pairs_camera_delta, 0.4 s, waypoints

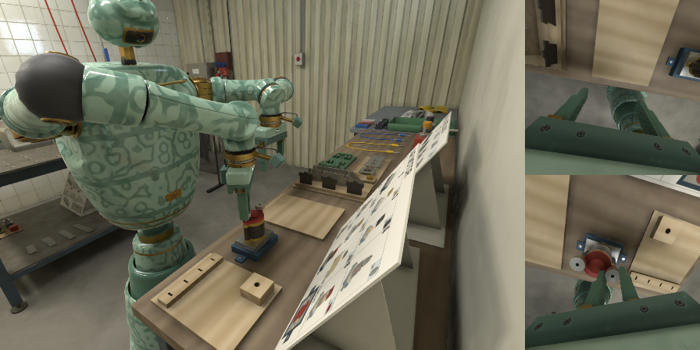R -41 86 620, 5 92 38, -8 38 -92, 23. L 32 -39 841, 5 92 38, -60 33 -73, 84. Base. Camera 433, -5 -92 -38

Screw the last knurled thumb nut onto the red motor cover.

R: position x=+0 y=+5 z=+3 grip=-9 | base forward=+0 left=+0 turn_left=+0.0
